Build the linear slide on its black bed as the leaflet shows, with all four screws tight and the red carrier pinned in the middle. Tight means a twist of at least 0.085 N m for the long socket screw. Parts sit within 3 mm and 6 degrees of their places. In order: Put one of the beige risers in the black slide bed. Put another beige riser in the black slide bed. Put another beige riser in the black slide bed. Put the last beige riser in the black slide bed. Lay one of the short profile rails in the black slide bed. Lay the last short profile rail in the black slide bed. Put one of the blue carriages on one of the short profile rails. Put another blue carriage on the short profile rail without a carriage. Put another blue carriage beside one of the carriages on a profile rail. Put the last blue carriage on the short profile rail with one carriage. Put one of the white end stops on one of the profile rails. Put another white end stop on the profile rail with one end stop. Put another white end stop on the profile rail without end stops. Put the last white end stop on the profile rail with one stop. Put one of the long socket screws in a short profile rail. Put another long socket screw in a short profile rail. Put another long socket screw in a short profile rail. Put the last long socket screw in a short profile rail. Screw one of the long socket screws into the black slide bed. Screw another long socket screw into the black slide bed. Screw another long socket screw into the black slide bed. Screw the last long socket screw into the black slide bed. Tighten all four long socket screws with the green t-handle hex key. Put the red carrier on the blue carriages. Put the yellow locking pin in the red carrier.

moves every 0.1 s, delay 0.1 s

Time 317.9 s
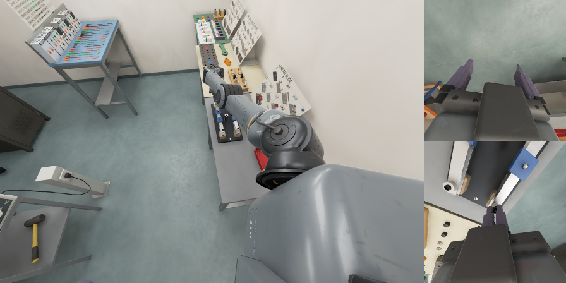C560 R503685441500600500424500435009e514600362 L383679188500600500520500598094e469638179 E423560

hold
hold
hold
hold
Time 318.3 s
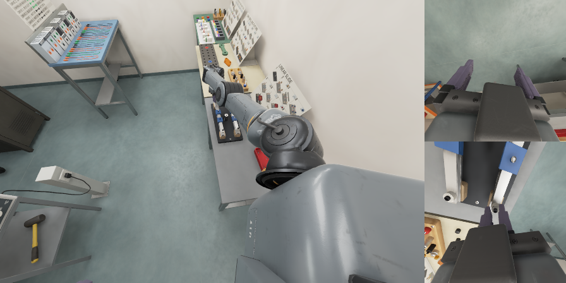C560 R503685441500600500420500440018e514600362 L383679188500600500520500598094e469638179 E423560

hold
R500500500500475500500
R500500500500450500500e500516493
R500501500500443500500
R500501500500442500500
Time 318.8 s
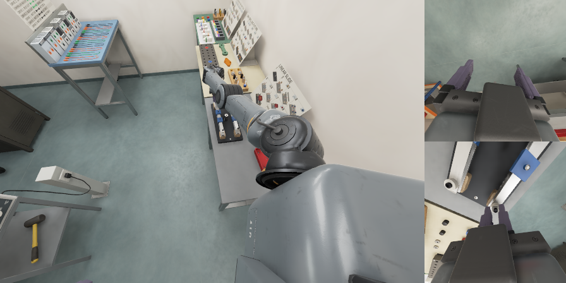C560 R503684441500600500457500410018e514605360 L383679188500600500520500598094e469639179 E423560

R500500500500441500500
R500500500500441500500
R500501500500442500500
R500501500500442500500
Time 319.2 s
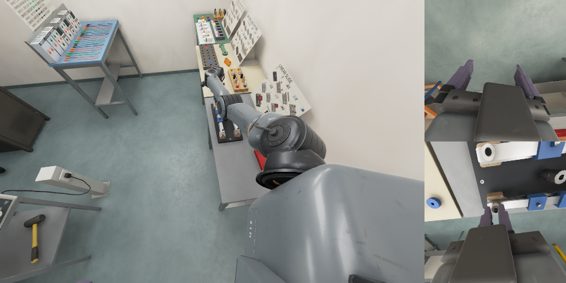C560 R503684441500600500544500410018e518614356 L382679188500600500520500598094e469638179 E423560

R500501500500442501500
R501500500499443501500
R501500500500442500500
R500500500500442500500
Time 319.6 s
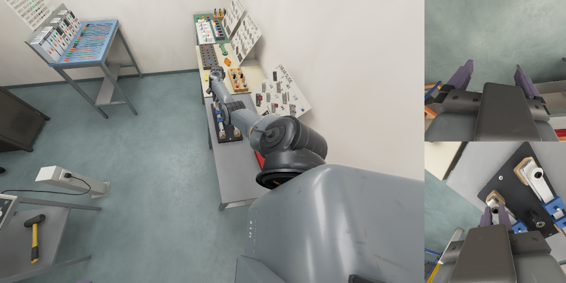C560 R503685441500600500598500479018e522619354 L383679188500600500520500598094e469638179 E423560

R499501500500442500500
R500500501500442500500
R500500500500442500500
R500500500500442501500
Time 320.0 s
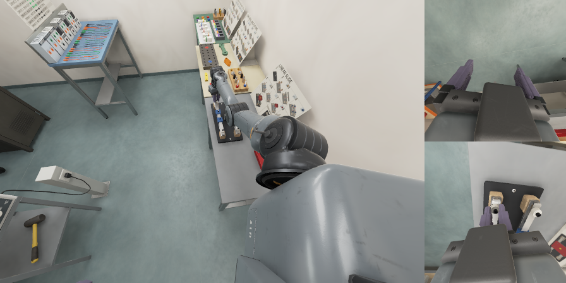C560 R503685441501600500577499563018e526620354 L383679188500600500520500598094e469638179 E423560

R500500500500442500500e509487511
R500500500500443500500
R500499501499443500500
R500500500499442500500
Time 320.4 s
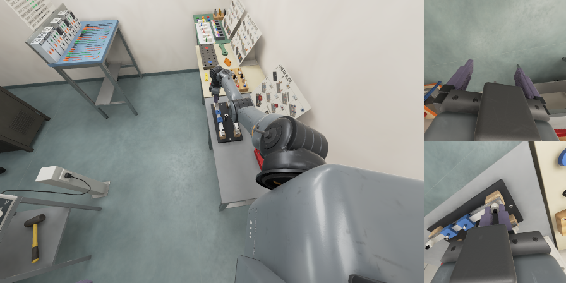C560 R503685441501600501499499600018e530613360 L382679188500600500520500598094e469638179 E423560

R500499500500442501500e504483511
R500500500500447501482
R500500500500469500500
R500500500500497500500
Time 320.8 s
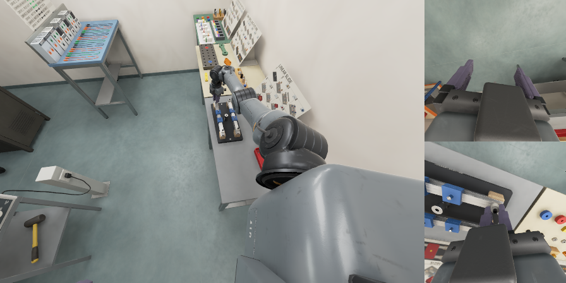C560 R503685441500600500427500568018e531607363 L383679188500600500520500598094e469638179 E423560

R500500500500526500500
R500500500500547500500e498516491
R499500500500556500500
R499500500500558500500
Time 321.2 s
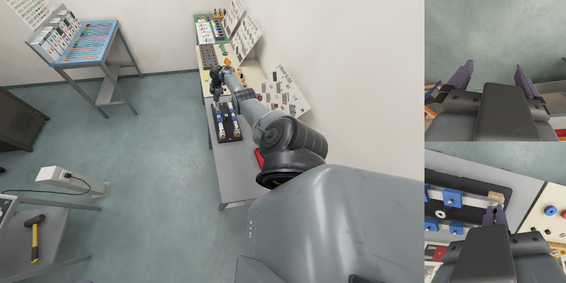C560 R503685441501600500465500594009e530612360 L383679188500600500520500598094e469638179 E423560

R499500501500558501500
R499500501501558501500
R499500501501558500500
R499500501500559500500
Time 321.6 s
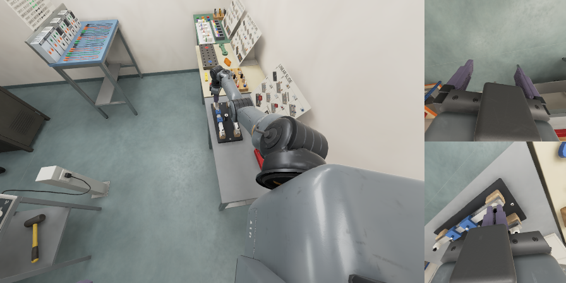C560 R503685441501600500550500587009e527618356 L383679188500600500520500598094e469638179 E423560

R499500501500559501500
R499500501501558501500
R499500502501558500500
R500500502500559500500
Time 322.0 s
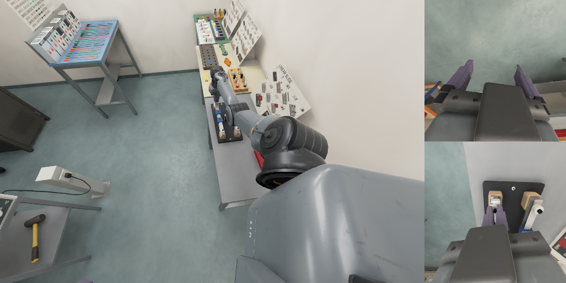C560 R503685441500600500599500516009e524620354 L383679188500600500520500598094e469638179 E423560

R500500502501558500500
R500500502501558500500
R500500502501558500500
R500500501501558500500
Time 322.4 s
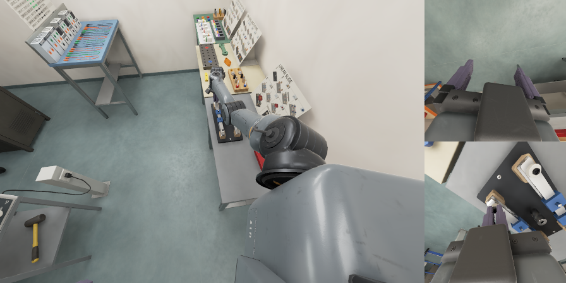C560 R503685441500600500582500443009e520617355 L383679188500600500520500598094e469638179 E423560

R500500501501558500500
R500499501501558500500
R500499501500558500500
R501499501500559500500
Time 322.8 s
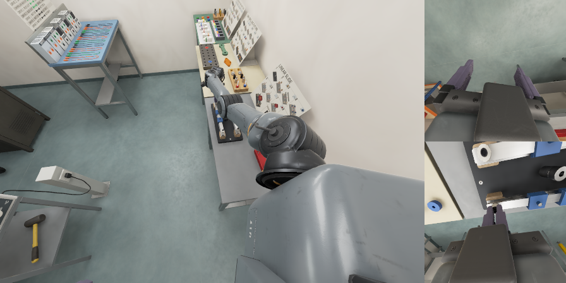C560 R503685441500600500508500400009e515610358 L383679188500600500520500598094e469638179 E423560

R501499501501558500500
R501499501501554500514e499488506
R500499500500535500509
R500499500500515500500
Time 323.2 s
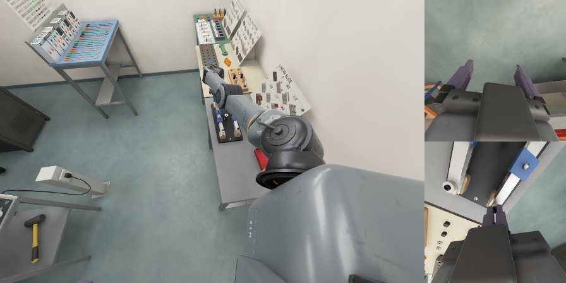C560 R503685441500600500424500435009e514601362 L383679188500600500520500598094e469639179 E423560

hold
R500500500500501500500
hold
hold
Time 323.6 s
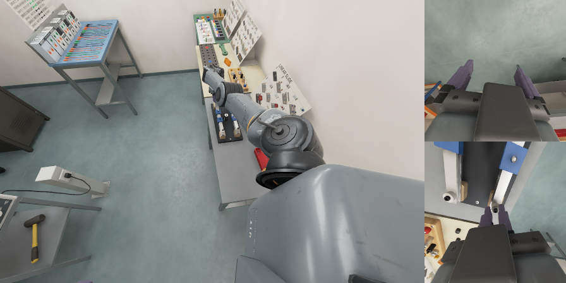C560 R503685441500600501420500440018e514600362 L383679188500600500520500598094e469638179 E423560

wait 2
R500500500500475500500
R500500500500450500500
R500500500500442500500e502518492
R500500500500441500500
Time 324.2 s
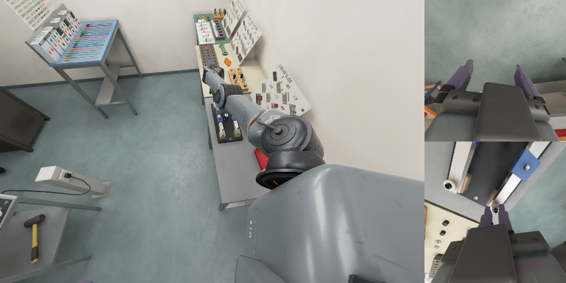C560 R503685441500600501457501410018e514605360 L383679188500600500520500598094e469638179 E423560

R500501500500441500500
R500501500500442500500
R500500500500442500500
R500500500500442500500
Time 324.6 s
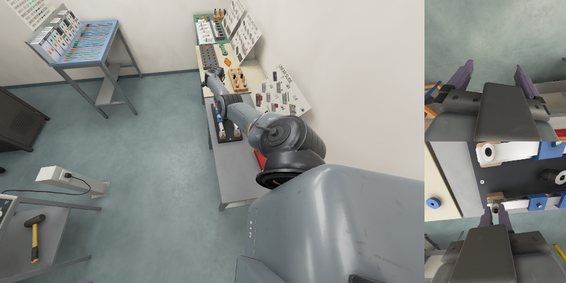C560 R503685441500600501544501410018e517614356 L383679188500600500520500598094e469638179 E423560

R500500500500442500500
R500500500500442500500
R500500500500442500500
R500500500500442500500
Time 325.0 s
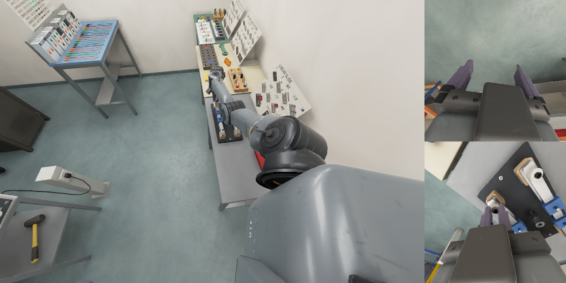C560 R503685441500600500598500479018e522619354 L383679188500600500520500598094e469638179 E423560

R500500500500442500500
R500500500500443500500
R500500500500443500500
R500500500499442500500
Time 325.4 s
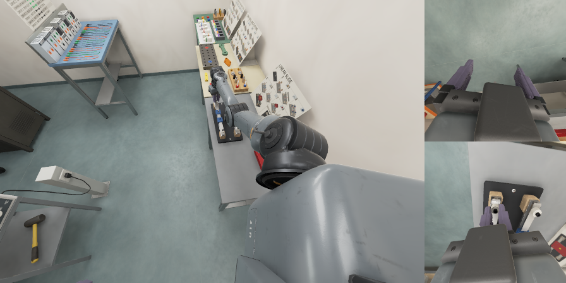C560 R503685441501600500584499554018e525620354 L383679188500600500520500598094e469638179 E423560

R500500501499442500500
R500500501500442501500
R500500500500442501500
R500500499499442500500
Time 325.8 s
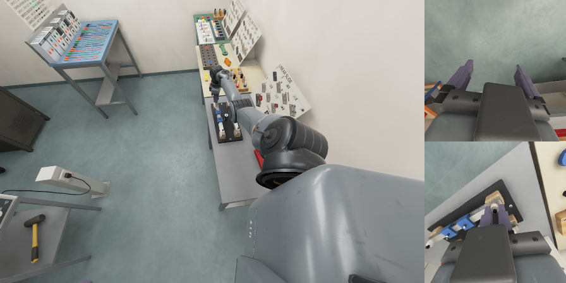C560 R503685441500600500499500600018e530615359 L383679188500600500520500598094e469638179 E423560

R500499500500442500500
R500499501500447500482
R500500500499469500500
R500500500500497501500
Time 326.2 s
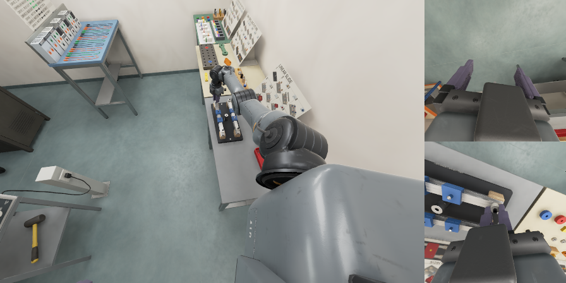C560 R503685441501600500426500568018e531607363 L383679188500600500520500598094e469638179 E423560

R500500500500526501500
R500500500500548500500
R499500500500557500500
R499500500500558500500
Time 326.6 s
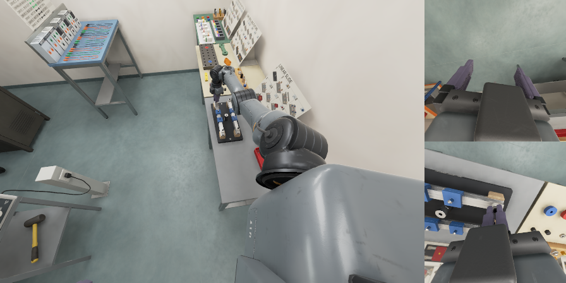C560 R503685441500600500465500594009e530612360 L383679188500600500520500598094e469638179 E423560

R499500501500558500500
R499500501500558500500
R499500501501558501500
R499500501501558501500
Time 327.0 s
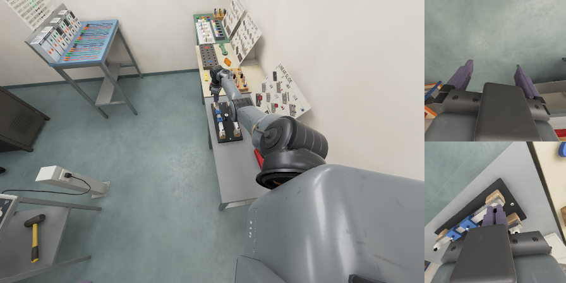C560 R503685441501600499550500586009e527618356 L383679188500600500520500598094e469638179 E423560

R499500501501558500500
R499500501500558500500
R499500501500558501500
R500500501501558500500
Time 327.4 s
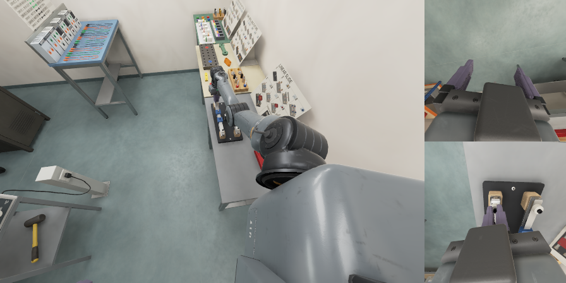C560 R503685441500600500596500527009e525620354 L383679188500600500520500598094e469638179 E423560

R500500501501558500500
R500500501500558500500
R500500501500558500500
R500500501501558500500
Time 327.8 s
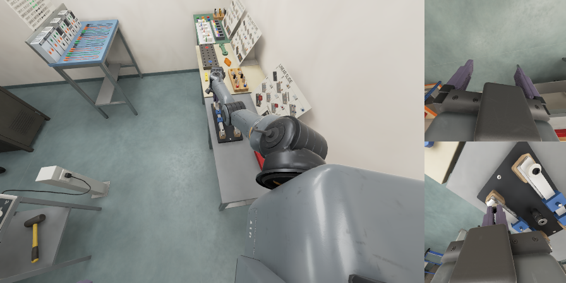C560 R503685441500600500575500434009e519616355 L382679188500600500520500598094e469638179 E423560

R500500501501558500500
R500500501500558500500
R501500501500558500500
R501499501501557500500
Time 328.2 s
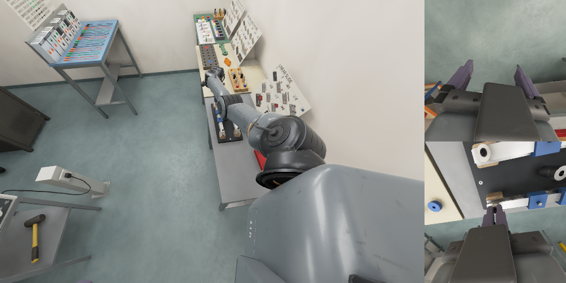C560 R503685441500600500507500400009e516610358 L382679188500600500520500598094e469638179 E423560

R501499501501557500500
R501499501500554500514
R500499500500535500509
R500499500500515500500
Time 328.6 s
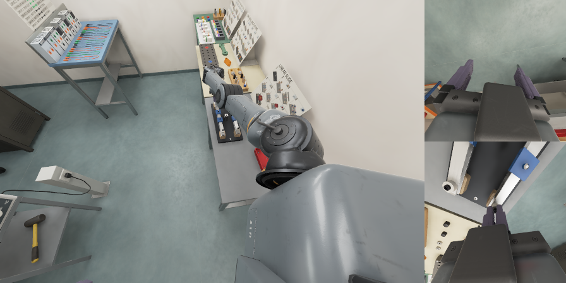C560 R503685441500600500429500430009e514601362 L382679188500600500520500598094e469638179 E423560

R500499500500505500500
hold
hold
hold
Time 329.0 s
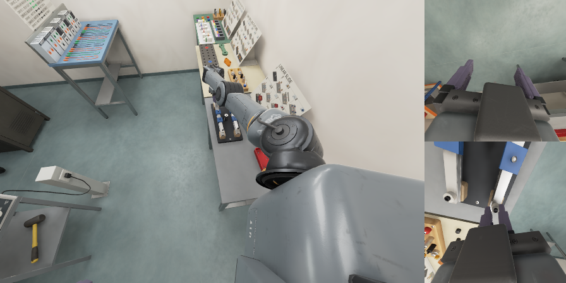C560 R503685441500600500420500440018e514600362 L382679188500600500520500598094e469638179 E423560

hold
hold
R500500500500477500500
R500500500500454500500
R500501500500446500500e501517492
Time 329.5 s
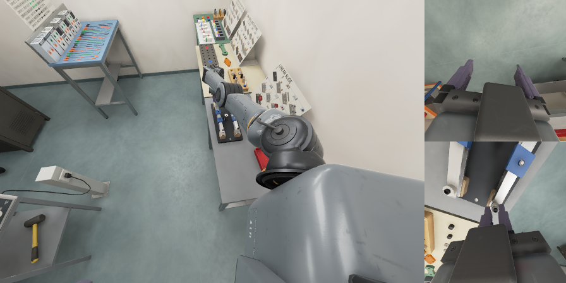C560 R503685441500600501445500417018e514602361 L383679188500600500520500598094e469638179 E423560

R500501500500446500500
R500501499500446500500
R500500500500446500500
R500500500500446500500
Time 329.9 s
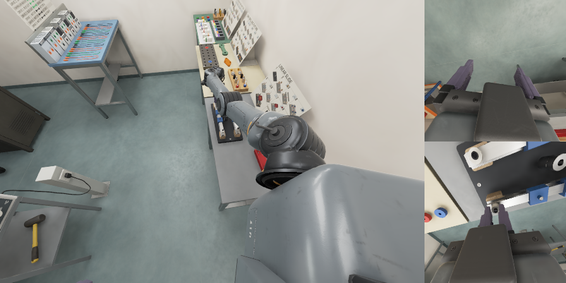C560 R503685441500600501515501401018e515609359 L383679188500600500520500598094e469638179 E423560

R501500500500446500500
R500501500500446500500
R500501500500451500482
R500500500500472500500
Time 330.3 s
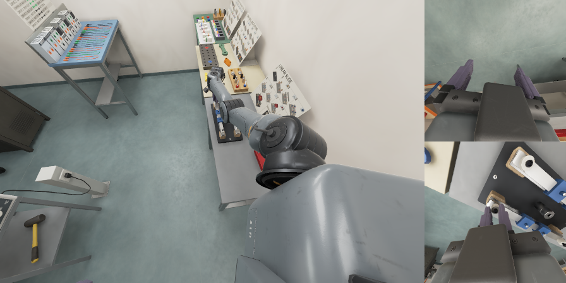C560 R503685441500600500583500444018e519616355 L383679188500600500520500598094e469638179 E423560

R500500500500497500500
R500500501500524501500
R500500501500544500500
R500499500500551500500
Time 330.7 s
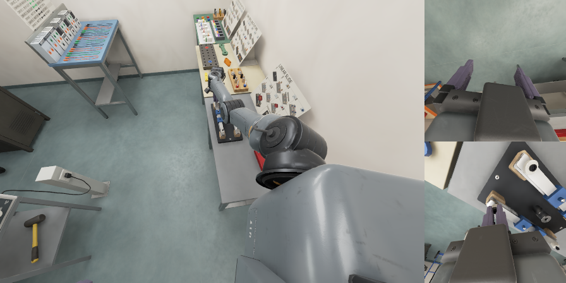C560 R503685441499600500577501436009e519616355 L383679188500600500520500598094e469638179 E423560

R500499500500552500500e492487506
R499499501500553500500
R499499501500553500500
R500499501500552500500
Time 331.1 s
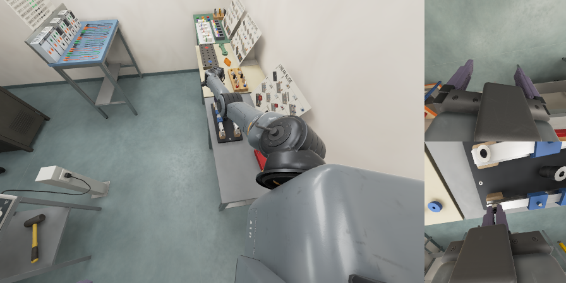C560 R503685441500600500498500400009e515607359 L383679188500600500520500598094e469638179 E423560

R500499501500552500500
R500499501501553500500
R500499501501549500515e499493503
R500499501500532500509
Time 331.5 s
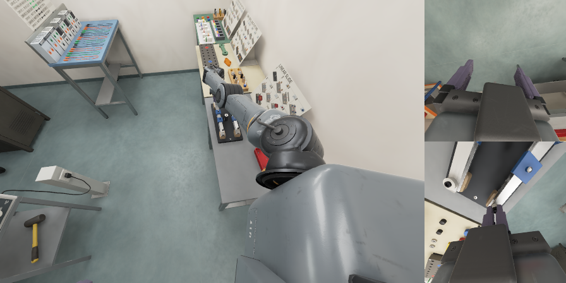C560 R503685441500600501428500430009e514601362 L383679188500600500520500598094e469638179 E423560

R500499500500514500500
R500499500500504500500
hold
hold
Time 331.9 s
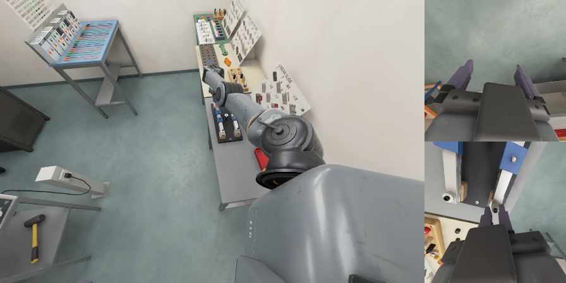C560 R503685441500600500420500440018e514600362 L383679188500600500520500598094e469638179 E423560

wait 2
R500493500
R500486500e497501498
R500483500
R500484500
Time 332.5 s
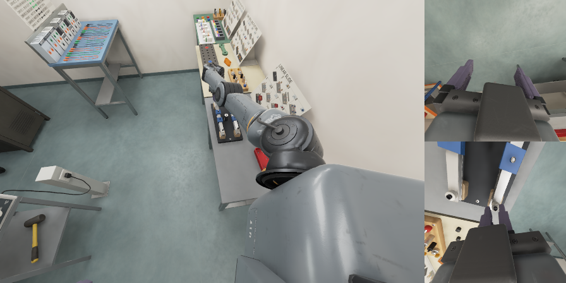C560 R503681441500600501420500440018e513600362 L382679188500600500520500598094e469638179 E423560

R500487500
R500491500
R500495500
hold
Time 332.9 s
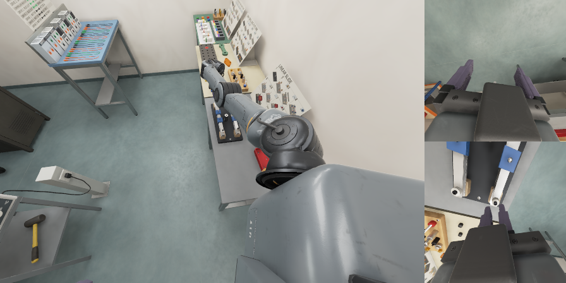C560 R503676441500600501420500440018e512600362 L383679188500600500520500598094e469638179 E423560

hold
hold
R500498500 L500498500
R500493500e500493500 L500492500e500493500
R500485500e500484500 L500485500e500485500
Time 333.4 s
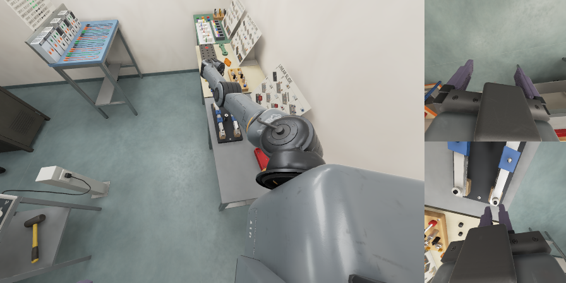C560 R503675441500600500420500440018e512598362 L383678188500600500520500598094e469637179 E423560

R500478500e500479500 L499479500e500480500
R500500500e500498500 L500500500e500498499
Re500510500 Le500509500
hold
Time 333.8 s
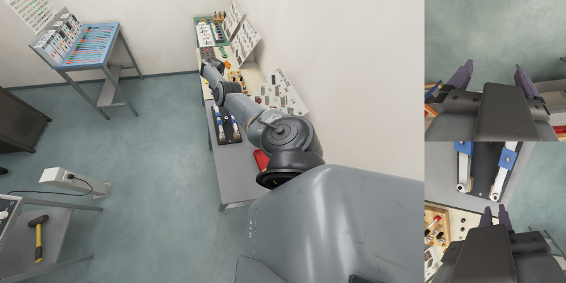C560 R504683441500600500419500442018e512607362 L377686192500600500523500597094e464646180 E423560

hold
hold
R500501499500498500500
R501502498500490500500
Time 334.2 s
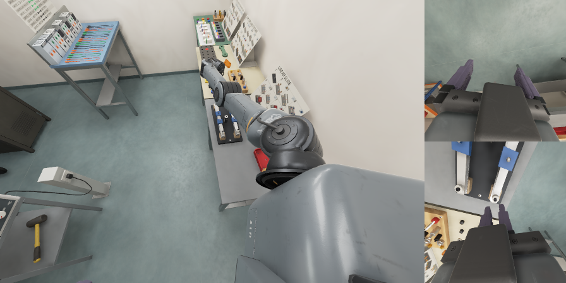C560 R507676440500600501419500441018e515600360 L382679189500600500522500598094e469639178 E423560

R500502498500479500500
R500502497500467500500
R500503496500457500500
R500504495500453500500
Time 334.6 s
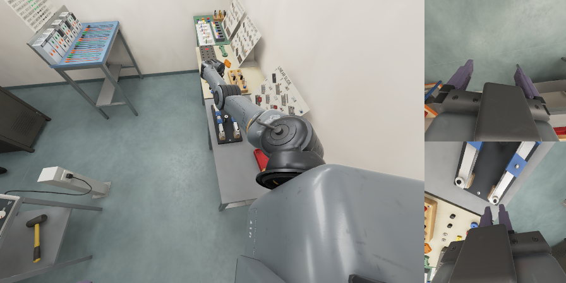C560 R507677439500600501448500414018e516606358 L382679188500600500522500598094e469639178 E423560

R501504495500451499500
R501504495500450499500e510526488
R501504495500450500500e513525488
R501505495499451500500e512522488
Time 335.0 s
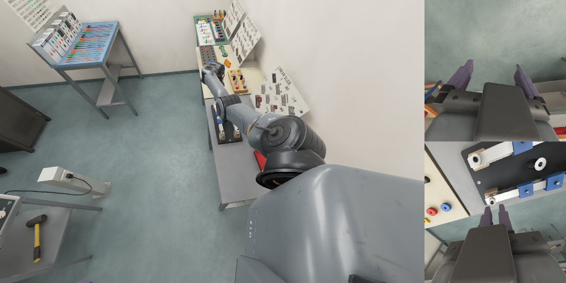C560 R507679436500600501521500402018e520617353 L382679188500600500522500598094e469639178 E423560

R500504496500451500500
R500504496500451501500
R501504495499451500500
R501503495500452500500
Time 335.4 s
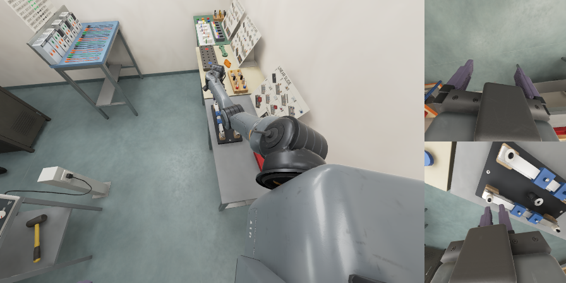C560 R508681434500600500583500444018e525624348 L382679188500600500522500598094e469639178 E423560

R500503496500455501500
R500503496500462500500
R500502497500469500500
R500502498500478500500
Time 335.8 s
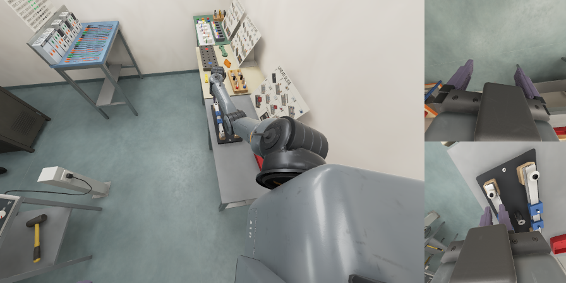C560 R508682433500600500600500499018e527628345 L382679188500600500522500598094e469639178 E423560

R500501499500486500500
R500500500500493500500
hold
hold
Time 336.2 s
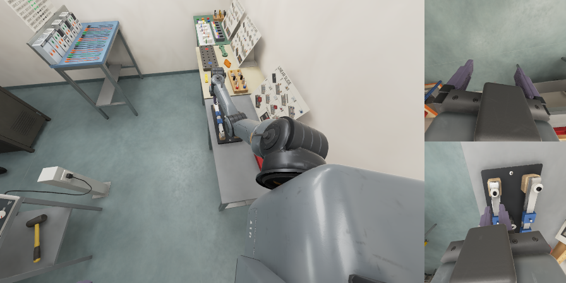C560 R508682432500600500597500524018e528629344 L382679188500600500522500598094e469639178 E423560

B499503500
B495512500
B490525500
B485538499
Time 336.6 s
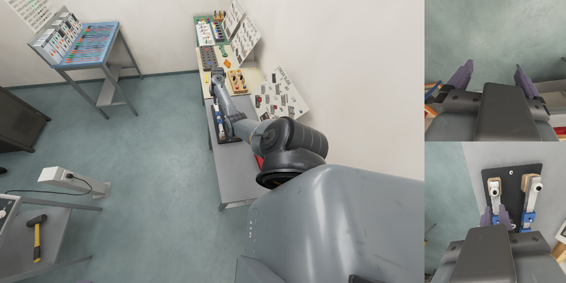C561 R510682430500600500597500522018e529630339 L381680188500600500523500597094e468640173 E423560

B482547499
B480552499
B479555499
B479555499
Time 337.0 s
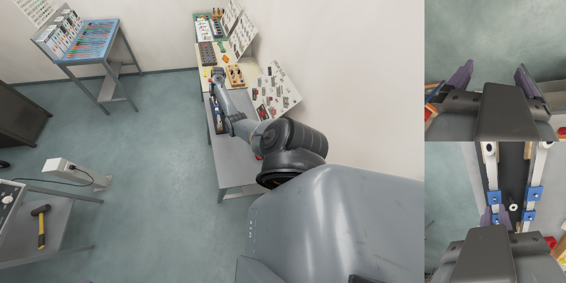C560 R512686432500600500597500524018e532633344 L387683188500600500522500598094e474643177 E423560

B480550499
B483543500
B487533500
B492520499
